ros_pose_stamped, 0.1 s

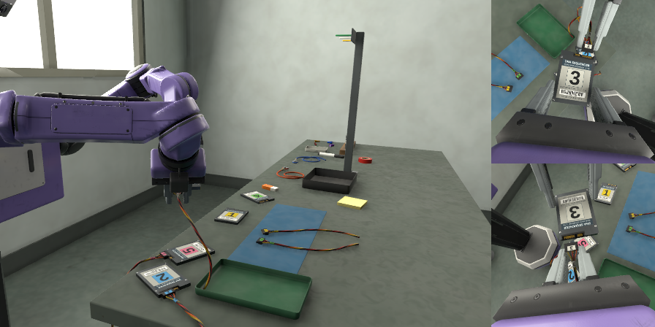R 575 -5 163, -31 54 -78, 87 50 0, 23. L 532 101 181, 25 -44 -87, -87 -50 0, 69. Camera 915 -652 409, -28 93 -24, 95 30 3
right_pose: {position: {x: 0.5745, y: -0.0049, z: 0.1634}, orientation: {x: -0.472, y: -0.816, z: -0.167, w: 0.289}}
right_gripper: {position: 0.0229}
left_pose: {position: {x: 0.5320, y: 0.1012, z: 0.1809}, orientation: {x: 0.837, y: -0.482, z: 0.224, w: 0.132}}
left_gripper: {position: 0.0689}

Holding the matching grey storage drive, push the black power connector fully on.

right_pose: {position: {x: 0.5711, y: -0.0022, z: 0.1652}, orientation: {x: -0.475, y: -0.813, z: -0.170, w: 0.290}}
right_gripper: {position: 0.0002}
left_pose: {position: {x: 0.5323, y: 0.1016, z: 0.1812}, orientation: {x: 0.837, y: -0.481, z: 0.224, w: 0.132}}
left_gripper: {position: 0.0589}
